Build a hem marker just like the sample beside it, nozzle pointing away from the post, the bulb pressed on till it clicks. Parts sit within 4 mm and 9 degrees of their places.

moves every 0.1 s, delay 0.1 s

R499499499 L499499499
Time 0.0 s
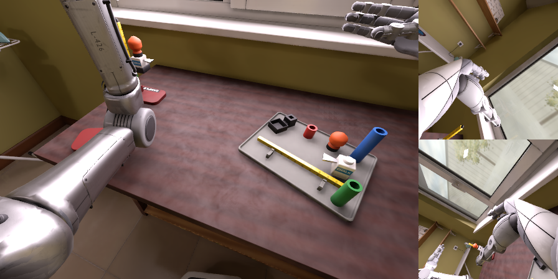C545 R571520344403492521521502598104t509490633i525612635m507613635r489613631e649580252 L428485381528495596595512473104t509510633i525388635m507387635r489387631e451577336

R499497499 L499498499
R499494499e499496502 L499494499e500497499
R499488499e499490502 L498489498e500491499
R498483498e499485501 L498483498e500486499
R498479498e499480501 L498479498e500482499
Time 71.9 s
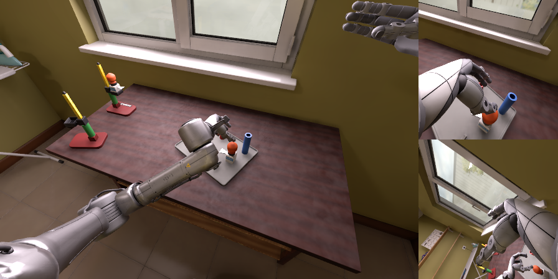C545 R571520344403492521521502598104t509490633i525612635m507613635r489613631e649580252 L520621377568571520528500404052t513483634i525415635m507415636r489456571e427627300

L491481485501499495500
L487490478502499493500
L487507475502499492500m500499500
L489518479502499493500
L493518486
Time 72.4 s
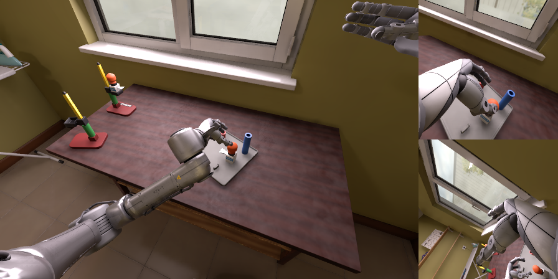C545 R571520344403492521521502598104t509490633i525612635m507613635r489613631e649580252 L516619368575562524530500405058t513486634i525412635m507412635r489456571e422633289

L496512493501500498500
L498505497500500499500
hold
hold
L504505501
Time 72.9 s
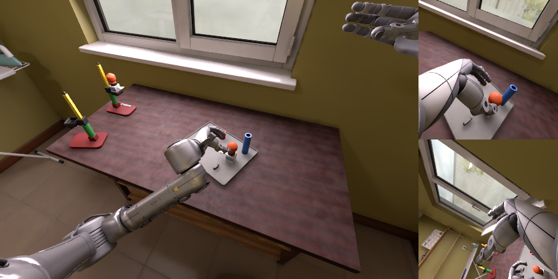C545 R571520344403492521521502598104t509490633i525612635m507613635r489613631e649580252 L515623366576561524530500405058t513486634i525412635m507412635r489456571e421635285

L509512503
L512516504500499500500e510503499
L512517503
L511515503
L509513502
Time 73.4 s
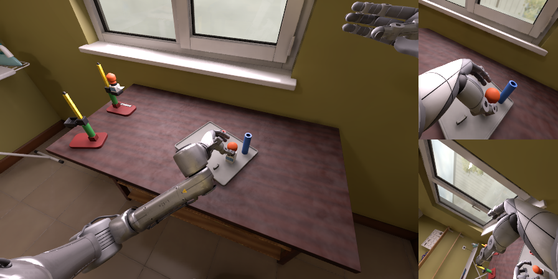C545 R571520344403492521521502598104t509490633i525612635m507613635r489613631e649580252 L521630368575561524531500405058t513486634i525412635m507412635r489456571e425637284

L504507501
hold
L499499499
hold
Lt500498500i500502500m500501500
Lt501495500i500505500m500505500
hold
Lt501495500i500505500m500505500
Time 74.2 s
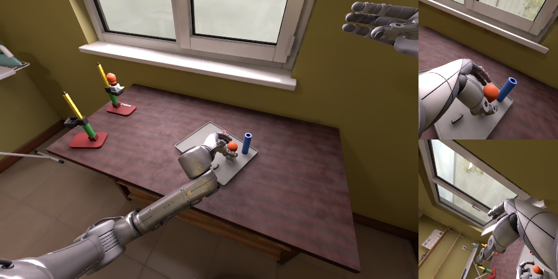C545 R571520344403492521521502598104t509490633i525612635m507613635r489613631e649580252 L522632369575561525531500405052t513483634i525415635m507415635r489456571e427637283

Lt501496500i500505500m500505500
Lt501496500i500505500m500505500
Lt501496500i500505500m500505500
Lt501496500i500504500m500505500
Lt501496500i500504500m500505500
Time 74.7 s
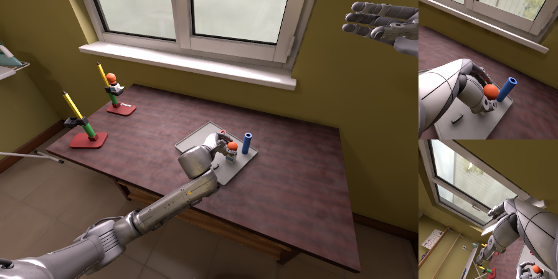C545 R571520344403492521521502598104t509490633i525612635m507613635r489613631e649580252 L522632369575561525531500405039t514477634i525423635m507422635r489456571e427637283

Lt500501500i500501500m500505500
Lt500497500m500501500
Lt501492498i500502499m500501499r500500498
Lt501487497i500505499m500503498r500500497
Lt501490498i500504499r500500497
Lt500491499i499506499m499505499r500500497
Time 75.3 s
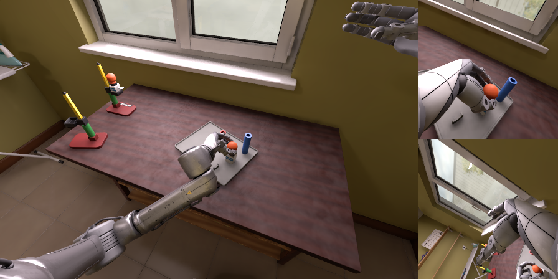C545 R571520344403492521521502598104t509490633i525612635m507613635r489613631e649580252 L522632369575561525531500405035t514475634i526424635m507424635r489456569e427637283

Lt500492499r500500497
Lt500491499r500500497
Lt500490498r500499497
Lt501489498r500499497
Lt500489497r500499497
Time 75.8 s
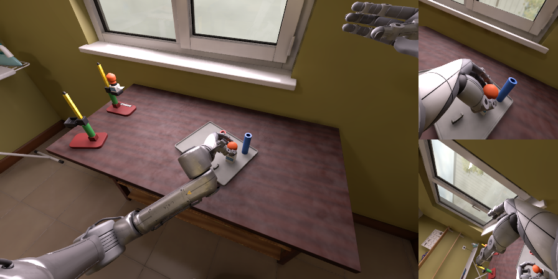C545 R571520344403492521521502598104t509490633i525612635m507613635r489613631e649580252 L522632369575561525531500405035t514475634i525424635m506425635r489455564e427637283

L499496499t500489498m500505498r500499497
L499492499t500489498
L499486499t500490498r500499498
L499484499t500489498r500499499
L499488499t500489498
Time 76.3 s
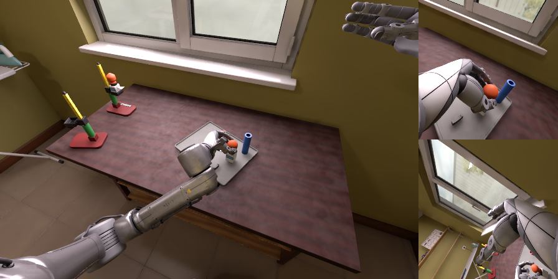C545 R571520344403492521521502598104t509490633i525612635m507613635r489613631e649580252 L522628369575561525531500405035t514475634i525424635m506425635r489454560e427636285

Lt500489498
Lt500489498
Lt500489498
L498497500t500489498
L494487500500499500500t500489498e497495508
L488477500500497500500t500489498e495494510
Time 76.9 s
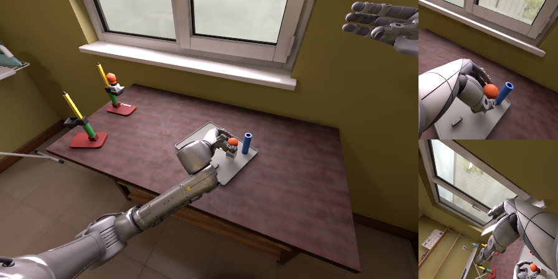C545 R571520344403492521521502598104t509490633i525612635m507613635r489613631e649580252 L521625369575561525532500405035t514475634i525424635m506425635r489454560e427635287

L472476501501493500500t499489498e490496504
L456481502501490501500t499489498e484499496
L446485503501487501500t499489498e480500492
L446487503501486501500t499489498e481500491
L446488503501486501500t499489498e482499492
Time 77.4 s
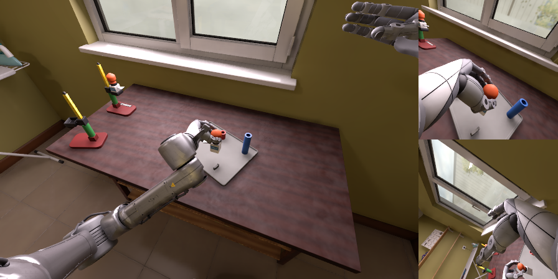C545 R571520344403492521521502598104t509490633i525612635m507613635r489613631e649580252 L501616371569561539548502412035t514475634i525424635m506425635r489454560e419635285

L446488503500486502500t499489498e482499492
L445488504500486502500t499489498e482498493
L445489504500486502500t499489498e482497494
L446489504500486501500t499489498m501505499e483497494
L446488504501486502500t499489498e483496495
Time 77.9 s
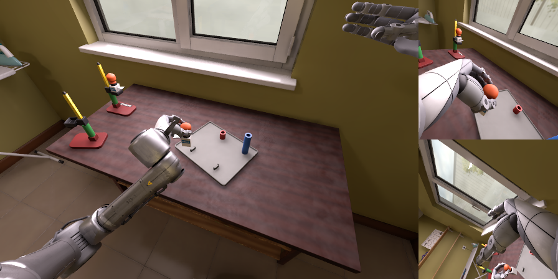C545 R571520344403492521521502598104t509490633i525612635m507613635r489613631e649580252 L473610374556563554567503426035t514475634i525424635m507425635r489454560e409633281

L446488504500486502500t499489498e483495496
L446489504500486502500t499490498e483494497
L446488504500487501500t499490498e482493497
L445488504500489501500t499489498e480492496
L445488504500491502500t499489498e477490495
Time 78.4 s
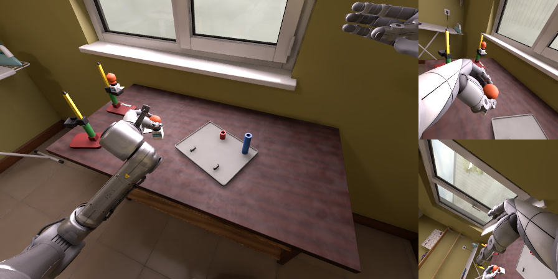C545 R571520344403492521521502598104t509490633i525612635m507613635r489613631e649580252 L445605377542564565582505443035t514475634i525424635m507425635r489454560e400630278

L445488503500493502500t499489498e475489494
L445488503499494501500t499489498e473487492
L445488503t499490498e472485490
L445488504499499501500t499489498e470483487
L444488503499501501500t499489498e469482485
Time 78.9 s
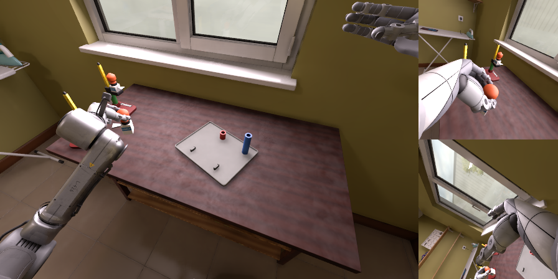C545 R571520344403492521521502598104t509490633i525612635m507613635r489613631e650580252 L417599379536566566586505449035t514475634i525424635m507425635r489454560e385623273

L444488503499503501500t499489498e469480483
L444488503499505501500t499489498e469478482
L444487503499507501500t499489498e469476482
L444488503499508500500t499490498e470474482
L444488503499508500500t499490498e472472484
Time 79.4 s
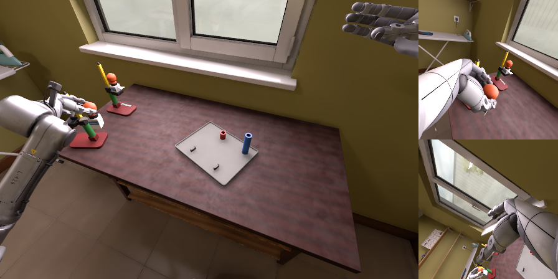C545 R571520344403492521521502598104t509490633i525612635m507613635r489613631e650580252 L389593381542568561580504440035t514475634i525424635m507425635r489454560e369611264

L444488504499508500500t499489498
L444489507499508500500t499489498
L445491510500507499500t498489498
L450496517501504498500t498489498
L457502525503501496500t498489498
